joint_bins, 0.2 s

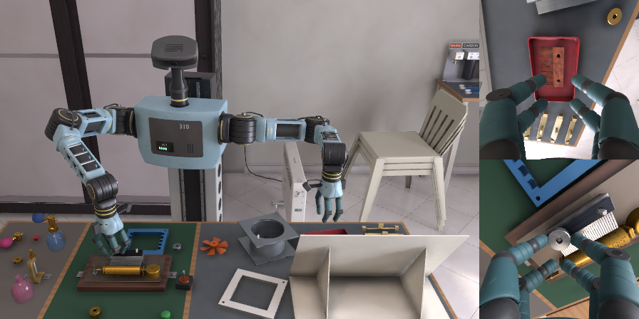R joints 110 18 -121 79 -66 71 165, 528 -85 880, 0 0 -100, 39 92 0, 26, tips 18 -21 131, 19 22 131, -19 9 127, -19 -10 128. L joints 102 116 -92 111 88 -100 16, 275 551 920, 0 0 -100, -94 -35 0, 31, tips 19 23 131, 19 -24 131, -19 -23 131, -19 23 131. Torso joints 623. Base. Camera 1536 478 1733, -88 -15 -45, -17 99 0

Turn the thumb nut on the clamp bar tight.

128 128 128 128 128 128 128 91 129 124 128 128 131 128 128 136 130 128 120 130 128 128 128 128 128 128 128 71 128 128 128 128 128 128 128 128 128 128 128 128 128 128 128 128
